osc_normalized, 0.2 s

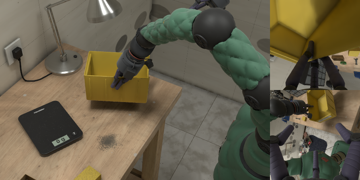R 434 -174 325, 43 73 -53, 65 -66 -37, 102. L 593 106 156, 39 19 -90, -92 10 -38, 7. Camera 81 955 1073, 33 -65 -69, -88 -48 3

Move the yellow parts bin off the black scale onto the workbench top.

[0.000, 0.000, 0.000, 0.000, 0.000, 0.000, -1.00, -0.081, -0.142, -0.095, 0.004, -0.010, -0.089, 1.00]
